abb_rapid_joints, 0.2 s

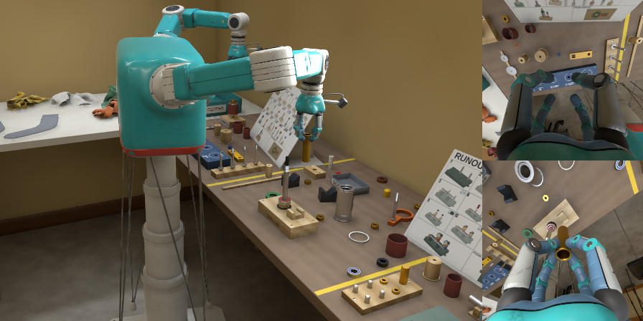R joints 93 80 -84 118 -75 82 37, 395 -302 303, 0 0 -100, -95 -33 -1, 17, tips 0 -14 123, 15 0 122, 0 17 122, -15 0 122. L joints 70 97 -58 122 -74 90 0, 351 396 324, 0 0 -100, 73 -68 0, 40, tips 0 27 123, 27 0 123, 0 -26 123, -27 0 123. Torso joints 540. Base. Camera -115 -1561 771, 23 90 -38, 97 -23 3
T_ROB_R: MoveAbsJ [92.7,79.9,-83.5,118.4,-75.5,82.4,37.1], vmax, fine, tool0;
T_ROB_R: g_MoveTo 17.3;
T_ROB_R: Set_thumb [0.0,-13.8,122.5];
T_ROB_R: Set_index [15.2,0.0,122.4];
T_ROB_R: Set_middle [0.0,16.8,122.3];
T_ROB_R: Set_ring [-15.5,0.0,122.4];
T_ROB_L: MoveAbsJ [70.1,97.2,-58.2,122.1,-74.0,90.0,-0.1], vmax, fine, tool0;
T_ROB_L: g_MoveTo 39.9;
T_ROB_L: Set_thumb [0.0,26.9,123.0];
T_ROB_L: Set_index [26.5,0.0,122.9];
T_ROB_L: Set_middle [0.0,-26.4,123.0];
T_ROB_L: Set_ring [-26.9,0.0,123.1];
Set_torso [540.4];
Set_base [0.0,0.0,0.0];

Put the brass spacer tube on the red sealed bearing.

T_ROB_R: MoveAbsJ [95.6,75.6,-82.5,122.4,-74.0,82.7,45.5], vmax, fine, tool0;
T_ROB_R: g_MoveTo 2.8;
T_ROB_R: Set_thumb [0.0,3.2,112.0];
T_ROB_R: Set_index [-9.8,0.0,106.9];
T_ROB_R: Set_middle [0.0,-6.2,109.1];
T_ROB_R: Set_ring [9.0,0.0,107.0];
T_ROB_L: g_MoveTo 40.0;
T_ROB_L: Set_thumb [0.0,26.8,122.9];
T_ROB_L: Set_index [26.4,0.0,122.9];
T_ROB_L: Set_ring [-27.8,0.0,123.4];
Set_base [-0.1,0.0,0.0];
